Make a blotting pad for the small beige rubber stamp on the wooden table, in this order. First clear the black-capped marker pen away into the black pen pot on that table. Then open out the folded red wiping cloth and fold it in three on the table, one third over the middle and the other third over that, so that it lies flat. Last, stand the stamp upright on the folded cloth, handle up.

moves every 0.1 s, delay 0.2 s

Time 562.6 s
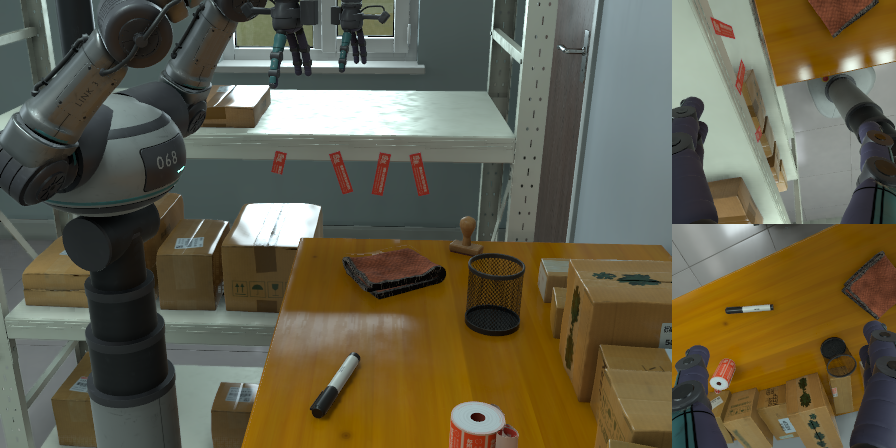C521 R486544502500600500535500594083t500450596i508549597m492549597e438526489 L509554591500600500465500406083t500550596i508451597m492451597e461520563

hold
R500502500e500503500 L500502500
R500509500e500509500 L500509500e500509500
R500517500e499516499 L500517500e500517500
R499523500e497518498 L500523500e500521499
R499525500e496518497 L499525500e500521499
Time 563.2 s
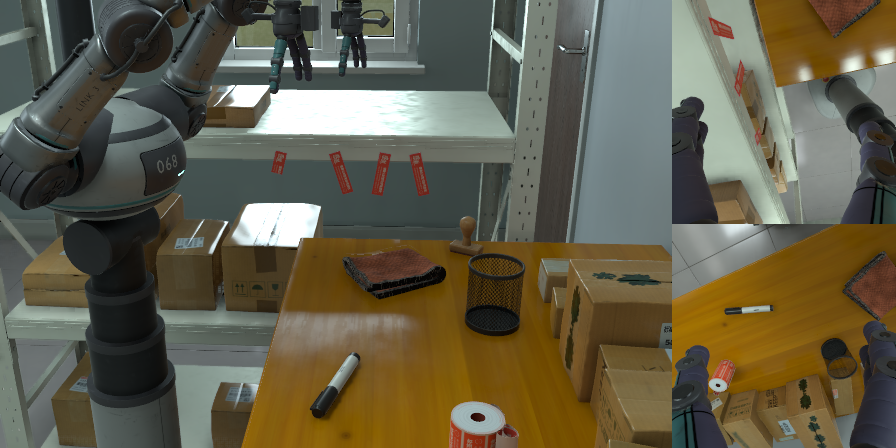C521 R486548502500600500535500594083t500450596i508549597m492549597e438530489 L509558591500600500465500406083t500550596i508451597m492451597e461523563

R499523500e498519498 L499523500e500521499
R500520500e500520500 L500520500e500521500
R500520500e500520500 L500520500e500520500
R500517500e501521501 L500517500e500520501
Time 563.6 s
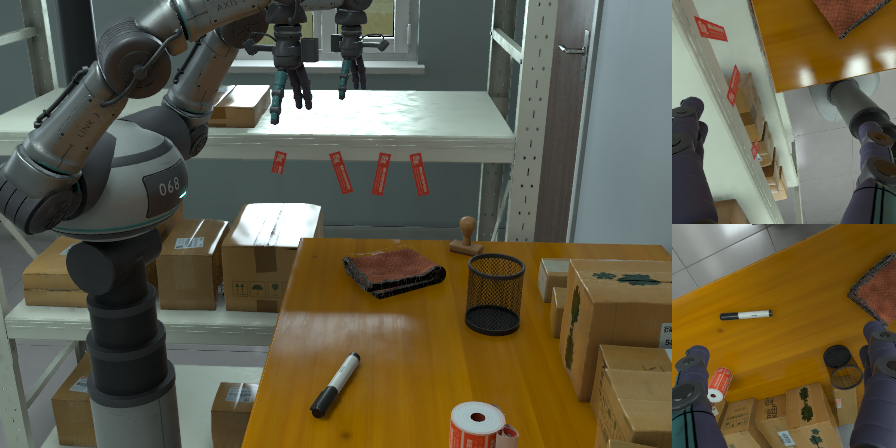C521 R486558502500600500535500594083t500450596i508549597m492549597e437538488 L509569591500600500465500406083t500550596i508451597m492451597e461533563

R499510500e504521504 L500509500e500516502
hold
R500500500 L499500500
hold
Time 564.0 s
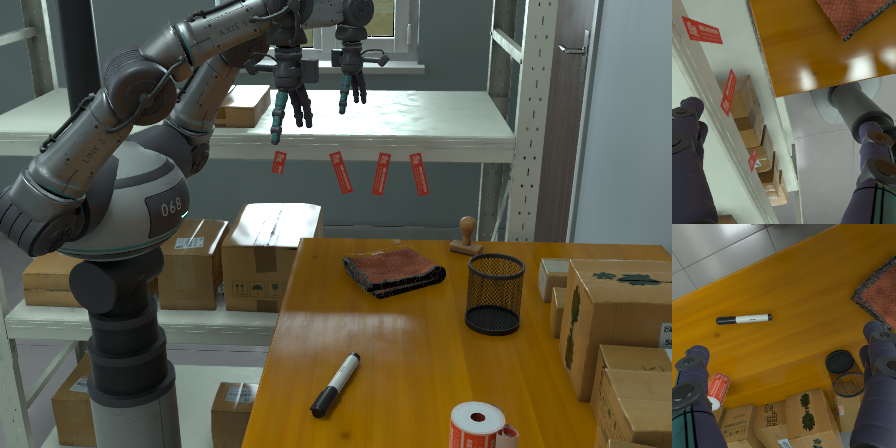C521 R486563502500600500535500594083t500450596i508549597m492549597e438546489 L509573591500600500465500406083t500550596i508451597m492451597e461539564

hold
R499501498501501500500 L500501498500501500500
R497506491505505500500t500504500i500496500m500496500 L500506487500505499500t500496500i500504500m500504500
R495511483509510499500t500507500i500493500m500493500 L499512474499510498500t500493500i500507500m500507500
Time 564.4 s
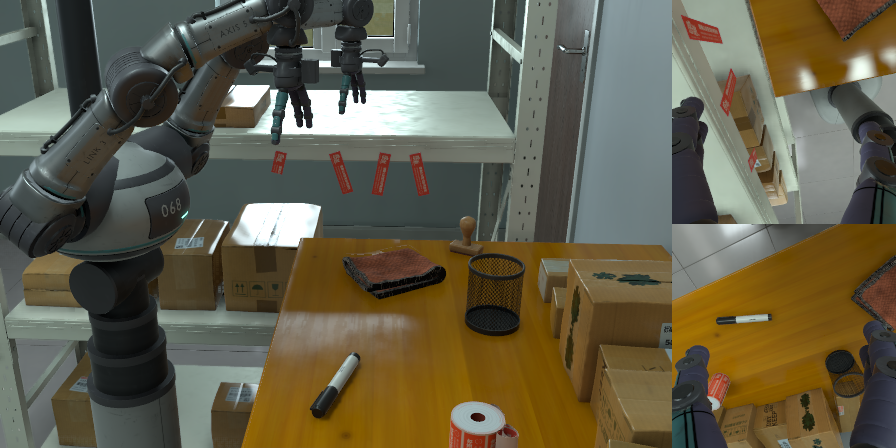C521 R486563502500600500536500593083t500450596i508549597m492549597e438545489 L509574591500600500464500407083t500550596i508451597m492451597e461539563

R493515477511513499500t500510500i500490500m500490500 L499517462498515498500t500490500i500510500m500510500
R492517476512514499500t500511500i500490500m500490500 L499521456498518498500t500489500i500511500m500511500
R492517477513514499500t500509500i500489500m500489500 L499523453498519497500t500491500i500511500m500511500
R492517476513514499500t500507500i500489500m500489500 L498523453498519497500t500493500i500511500m500511500
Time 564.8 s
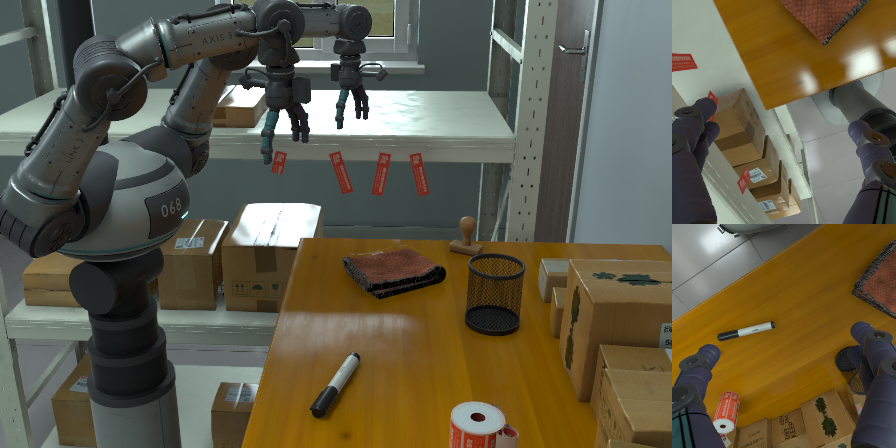C521 R483569493503599516551485584068t500460596i508539597m492539597e429540475 L508581576503600498446499416068t500540596i508461597m492461597e456539555

R492517476513514500500t500505500i500489500m500489500 L498523453498519497500t500494500i500511500m500511500e489501485
R492517476513514500500t500505500i500496500m500496500 L499523453498519497500t500495500i500511500m500511500e491498495
R492517476513514499500t500506500i500496500m500496500 L499522453498519497500t500494500i500504500m500504500e495497502
R492517476513514499500t500503500i500499500m500499500 L499522453498519497500t500493500i500505500m500505500e500498505
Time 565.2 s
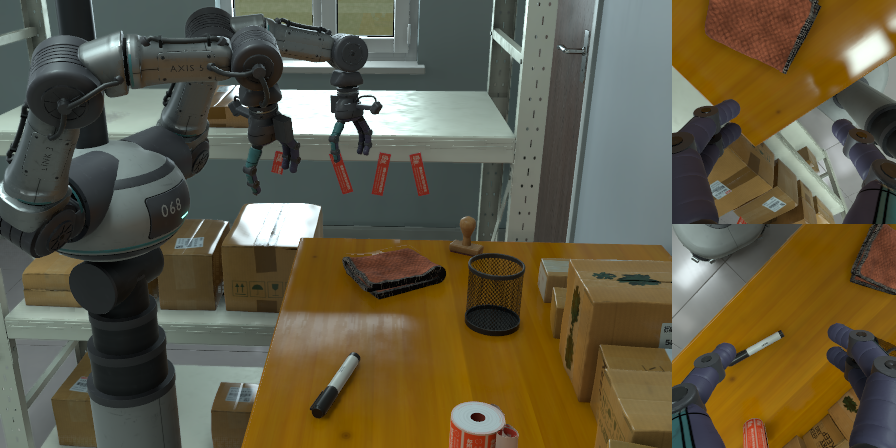C521 R480577483509594534568470567049t500467597i508528597m492528597e421540462 L508591555506600494424500435048t500532596i508473597m492473597e452539548

R492517476512514499500t500505500i500491499m500491499 L499522453498519497500t500492500e505500505
R492517476512514499500t500498500i500499500m500499500 L499522453498519497500t500496500i500508499m500508499e510503503
R492517477513514499500t500501500i500499500m500499500 L499522453498519497500t500500499i500501500m500501500e514507499
R492517477513514500500t500502499i500500499m500500499 L499523453498519497500t500498500e515510494
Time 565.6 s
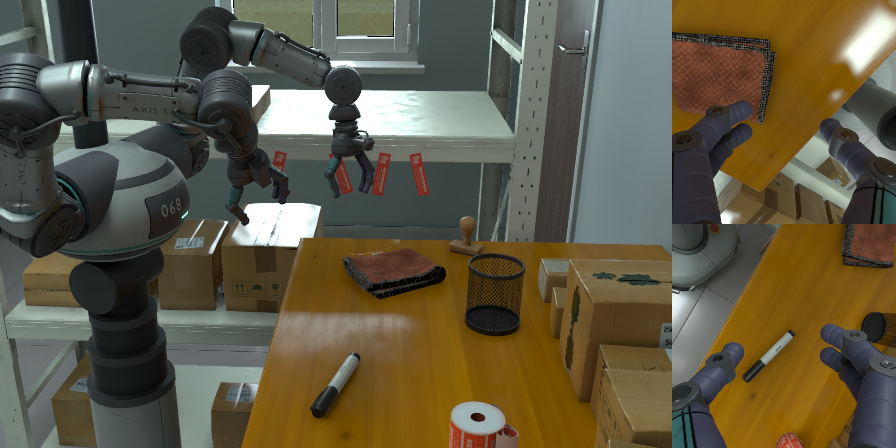C521 R477584473519586548579458545040t500472597i508523597m492523597e413544450 L508601535508599489409503459035t500525596i508478597m492478597e453539550

R492517476513514500500i500501500m500501500 L499523453498519497500e517514490
R492517476512514499500 L499522453498519497500t500498500e517517487
R492518476512514499500t500501500 L499522453498519497500e518520486
R492518476513514499500 L499523453498519498500e519524485
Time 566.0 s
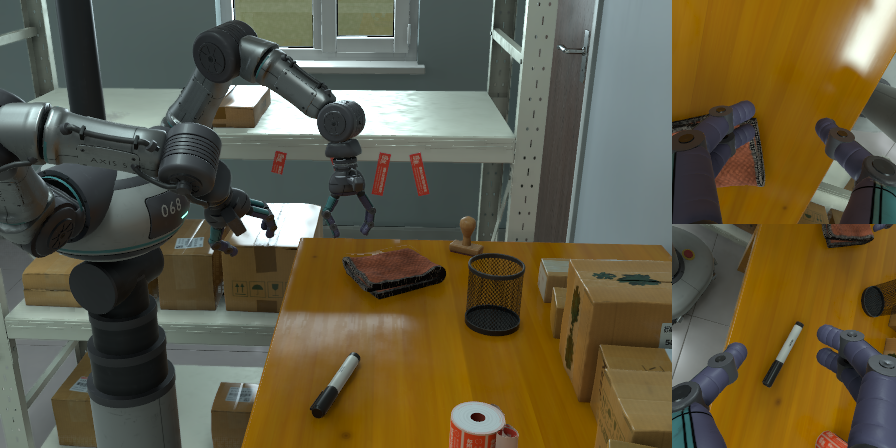C521 R474592463531575559585451518040t500473596i508524597m492524597e406551440 L507610514508598485401506486034t500523596i508478597m492478597e460545546

R492517477513514499500 L499523453497519498500e519528484
R492517477513514500500 L500523453497519497500e519533484
R492517477512514500500 L499524454498519497500e517539482
R492517477512514499500 L499525456498518497500e514545481
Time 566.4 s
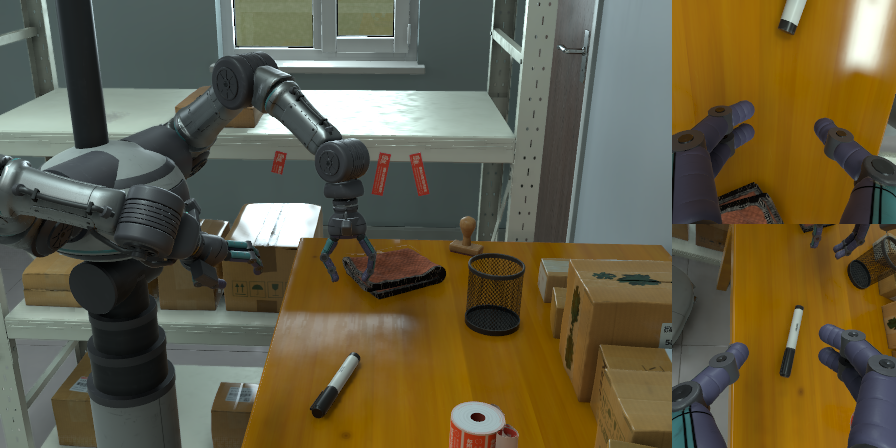C521 R471599453545562564586449490040t500474596i508525597m492525597e398560433 L507620493507598479402510515034t500523596i508478597m492478597e468557539

R492515480511512499500 L500528466498513498500e509544483
R494512485509510499500 L500529479499508498500e507538488
R497506492505506500500 L500528489500505499500
R499502497 L501524495
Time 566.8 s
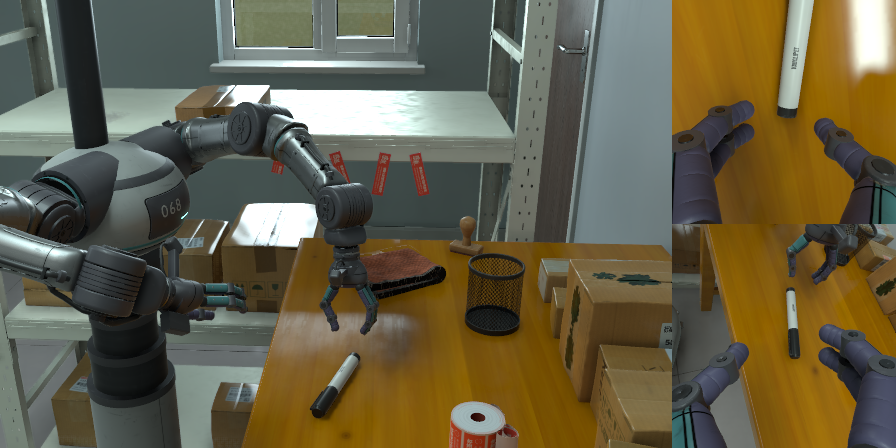C521 R468606444557551564581452466040t500474596i508525597m492525597e391570429 L507633479505597476407513534034t500523596i508478597m492478597e473575532

L500514499
hold
hold
hold
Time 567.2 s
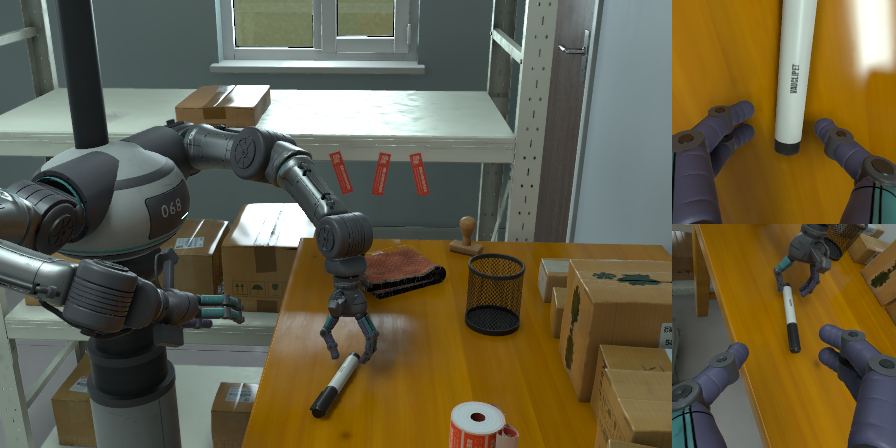C521 R468606444558550564580453464040t500474596i508525597m492525597e390570429 L507639477505597476408514536034t500523596i508478597m492478597e473581530

hold
L500500500
L500502500
L500503501
L500504502
L499504502
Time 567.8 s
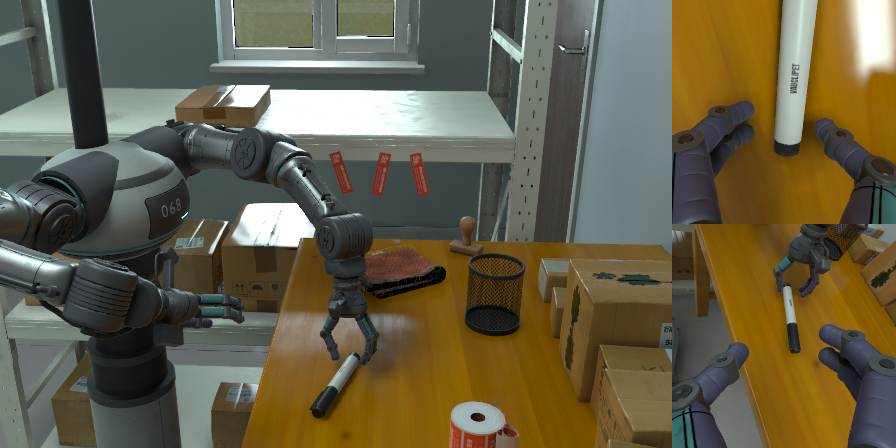C521 R468606444558550564580453464040t500474596i508525597m492525597e390570429 L507640477505597476408514536034t500523596i508478597m492478597e473581530

L499505501
L499504501500499500500
L500504501
L500504500
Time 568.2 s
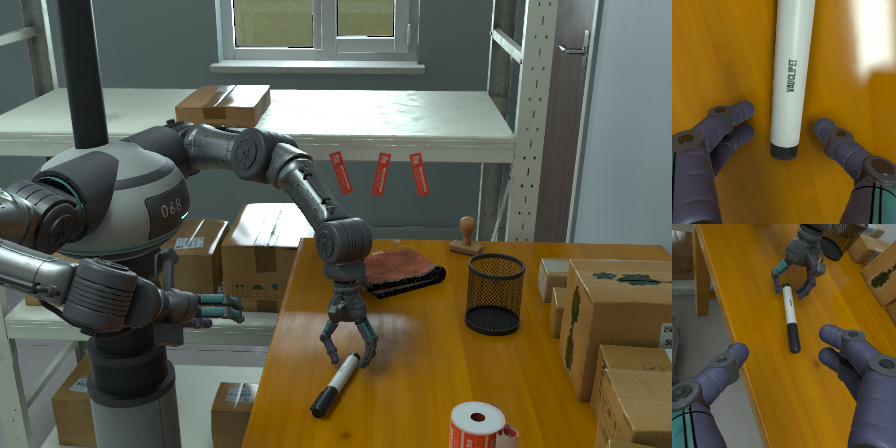C521 R468606444558550564580453464040t500474596i508525597m492525597e390570429 L507642478505597476407514535034t500523596i508478597m492478597e474582531

L500505500
L500505500
L500499500
hold
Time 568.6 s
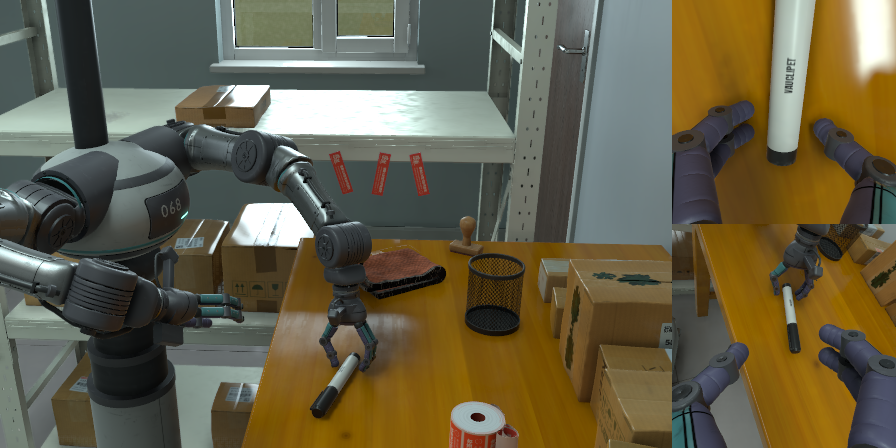C521 R467606444558550564580452464040t500474596i508525597m492525597e390570429 L507643478505597476407513535033t500523595i508478597m492478597e474583530

hold
hold
hold
hold
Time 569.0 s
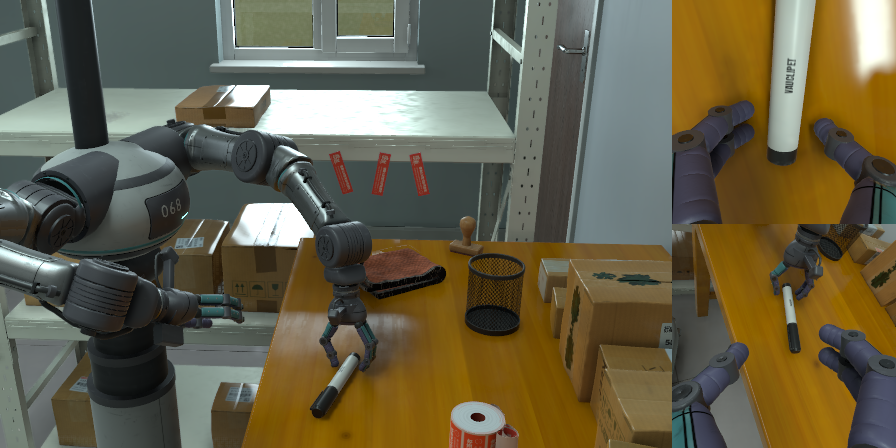C521 R468606444558550564580453464040t500474596i508525597m492525597e390570429 L507643478505597476407514535034t500523596i508478597m492478597e474582530

L500501500
Lt500498500i500502500m500502500
Lt500495500i500505500m500505500
L500501500
Lt500495500i500506500m500506500
Lt500495500i500506500m500506500
Lt500495500i500506500m500506500
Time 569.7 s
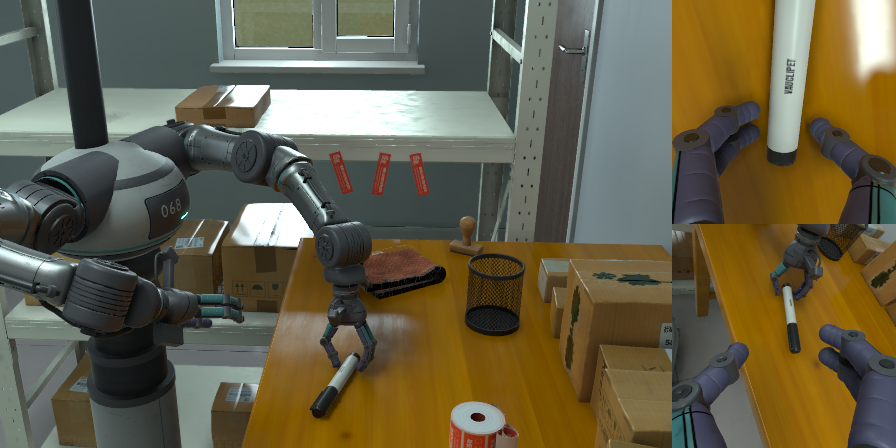C521 R467606444558550564580453464040t500474596i508525597m492525597e390570429 L507643478505597476407513535026t500520596i508483597m492483597e474583530

Lt500495500i500506500m500506500
Lt500495500i500506500m500506500
Lt500495500i500506500m500506500
Lt500498499i500502499m500502499
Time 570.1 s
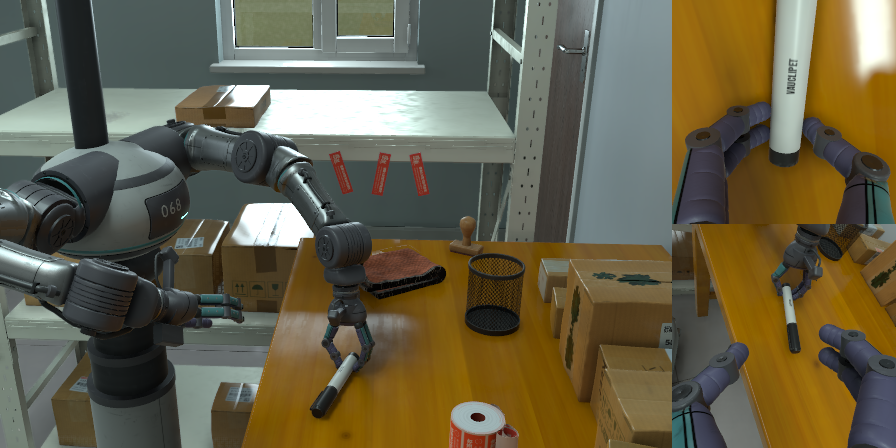C521 R467606444558550564580453464040t500474596i508525597m492525597e390570429 L507643478505597476407513535016t500516596i508488597m492488597e474583530

Lt500491497i500508497m500507497
Lt500483492i500513493m500513493
Lt500479489i500516492m500516492
Lm500515493
hold
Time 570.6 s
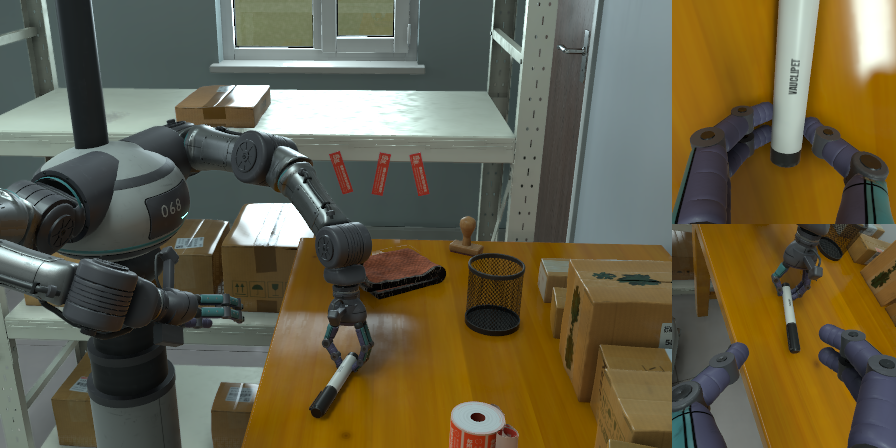C521 R468606444558550564580453464040t500474596i508525597m492525597e390570429 L507643478505597476407513535013t500514596i508490597m492491596e474583530

L500500500t500486494i500511496m500511496
hold
L500498500
L500488501500501499500i500512495m500512495
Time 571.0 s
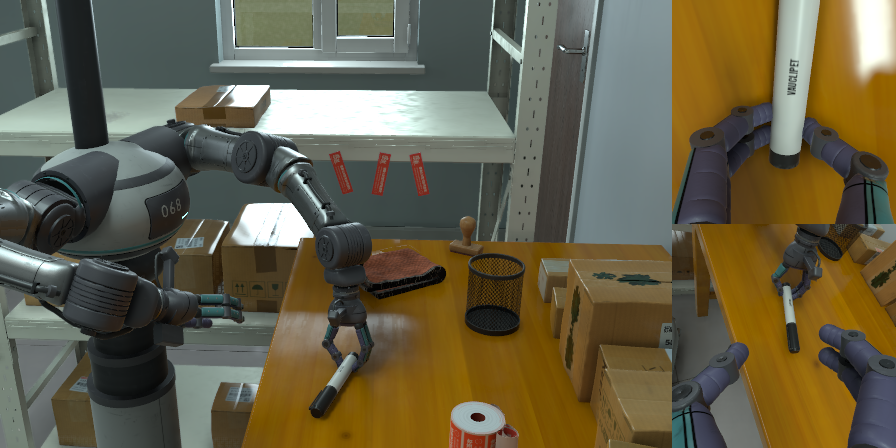C521 R468606444558550564580453464040t500474596i508525597m492525597e390570429 L507643478505597476407514535013t500514595i508489597m492490597e474583530

L501477501501502497500
L504471502504505493500
L506470504507508490500e497484502
L508471505508509488500e497485503
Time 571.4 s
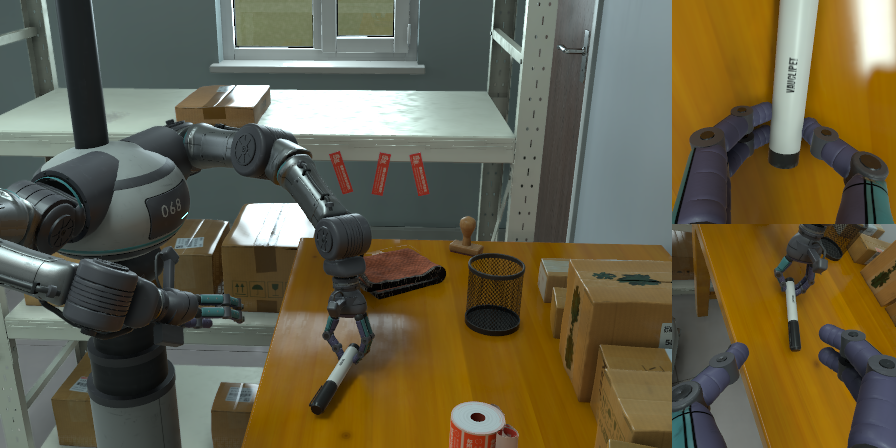C521 R468606444558550564580453464040t500474596i508525597m492525597e390570429 L507637478508597477409516537013t500514595i508489597m492490597e472577531

L508473505508509487500e496486501
L507474505509509486500e494486499
L508474505509510487500e495488502
L508474505509510487500e496489502
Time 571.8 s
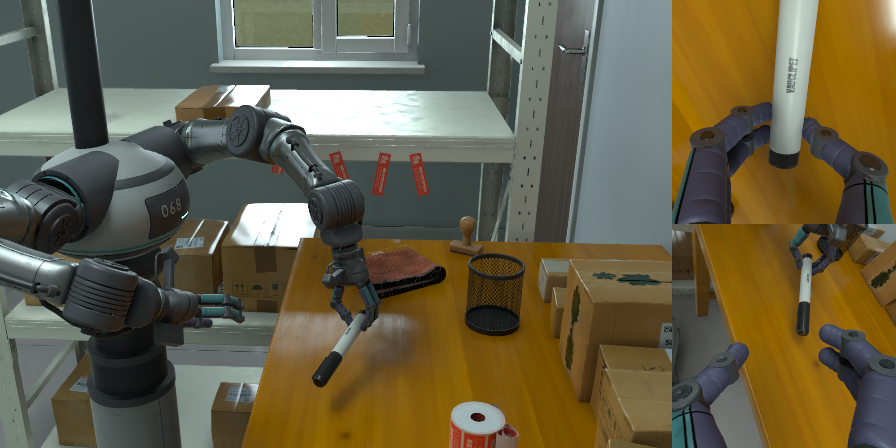C521 R468606444558550564580453464040t500474596i508525597m492525597e390570429 L511625480523596487418527551013t500514595i508489597m492490597e471571531

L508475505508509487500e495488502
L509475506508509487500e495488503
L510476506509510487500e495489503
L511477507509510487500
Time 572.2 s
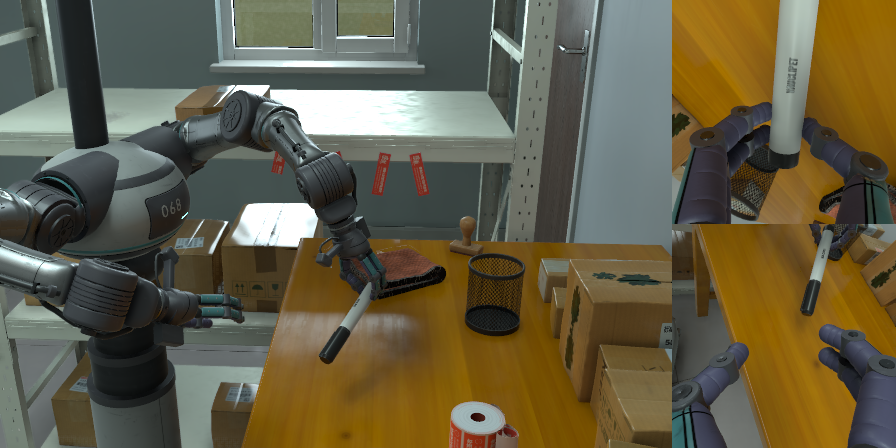C521 R468606444558550564580453464040t500474596i508525597m492525597e390570429 L515614483541591495433534566013t500514595i508489597m492490597e469566532

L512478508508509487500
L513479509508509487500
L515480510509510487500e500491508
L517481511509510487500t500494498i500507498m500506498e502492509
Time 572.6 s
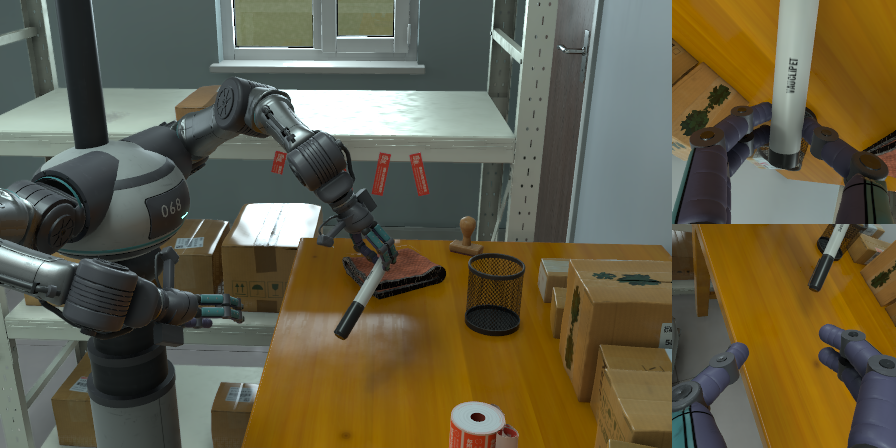C521 R468606444558550564580453464040t500474596i508525597m492525597e390570429 L520604486557582499450536579000t500506592i508496595m492497594e466560534

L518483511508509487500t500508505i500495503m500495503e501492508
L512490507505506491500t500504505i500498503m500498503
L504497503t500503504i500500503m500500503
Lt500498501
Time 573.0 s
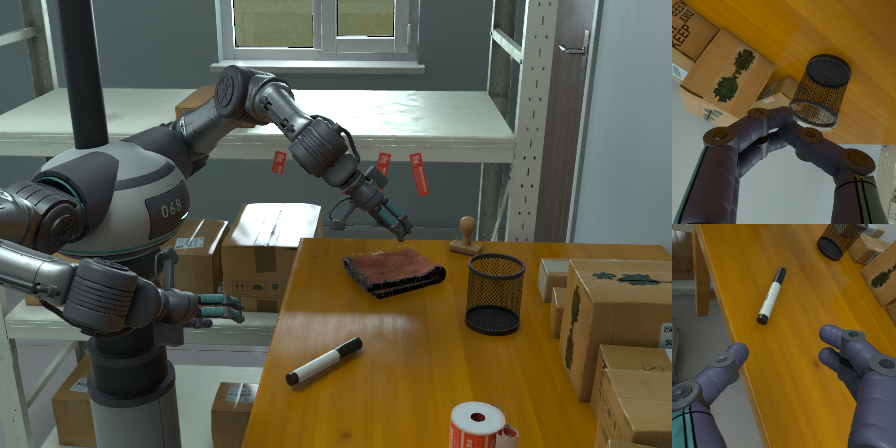C521 R468606444558550564580453464040t500474596i508525597m492525597e390570429 L527596490572570500469533589000t500505593i508498595m492498595e467557537

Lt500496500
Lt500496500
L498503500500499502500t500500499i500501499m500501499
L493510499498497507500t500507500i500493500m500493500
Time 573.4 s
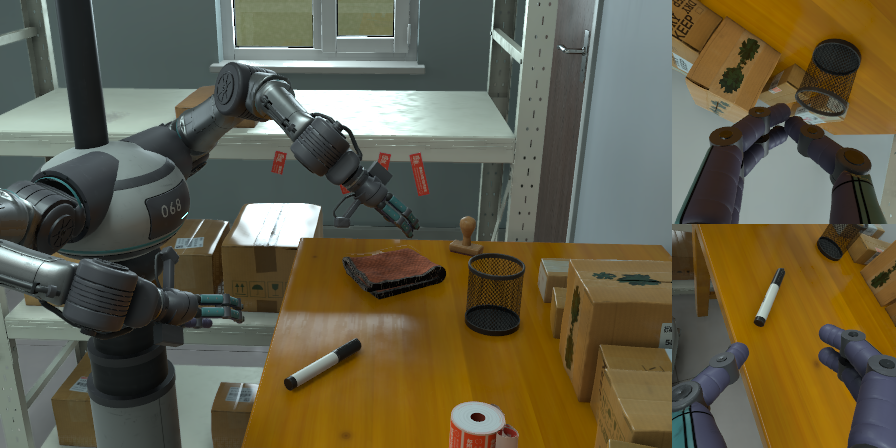C521 R468606444558550564580453464040t500474596i508525597m492525597e390570429 L528596491572569499470533590000t500505596i508498597m492498597e467557537

L488516498497495512500t500515500i500483500m500483500
L485520498496494514500t500518501i500479500m500479500
L484522498496494515500t500514500
L484522498496493516500
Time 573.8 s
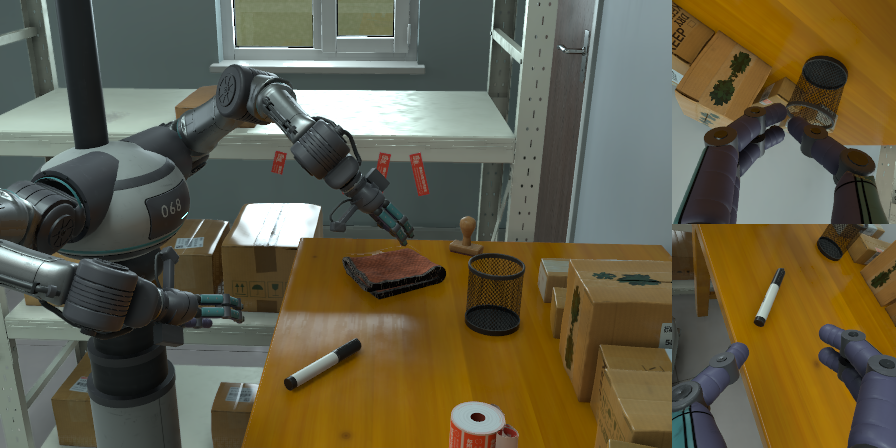C521 R468606444558550564580453464040t500474596i508525597m492525597e390570429 L524601490563577501461531587012t500513596i508490597m492490597e468559537

L485522498496493516500
L485522498496493516500t500501500
L485522498496494515500
L484522498496494515500
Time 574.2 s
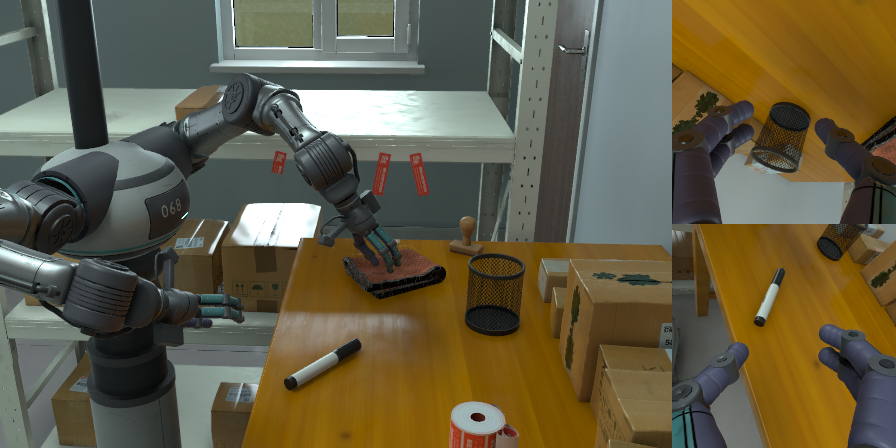C521 R468606444558550564580453464040t500474596i508525597m492525597e390570429 L517611489544590501446525580036t500524596i508477597m492477597e471564536

L484523498496493516500
L485524498496493516500
L486525498496494514500
L488528499497495512500
